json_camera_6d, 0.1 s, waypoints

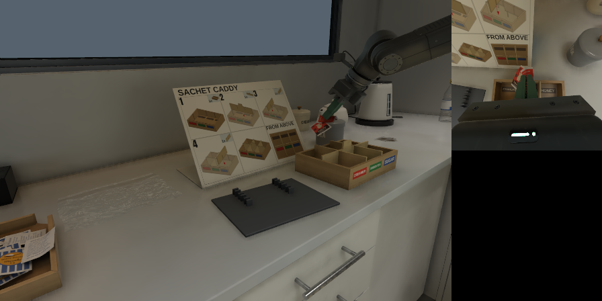R 317 -111 799, -34 64 69, 77 -23 59, 1. Base. Camera 1203, -5 -96 -29
{"arm": {"position": [0.317, -0.111, 0.799], "rotation": [-0.536, -0.734, 0.418, 0.772, -0.226, 0.594], "gripper": 0.001}, "base": [0.000, 0.000, 0.000]}

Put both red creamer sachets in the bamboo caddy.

{"arm": {"position": [0.316, -0.085, 0.753], "rotation": [-0.514, -0.732, 0.447, 0.795, -0.210, 0.569], "gripper": 0.003}, "base": [0.000, -0.001, 0.000]}
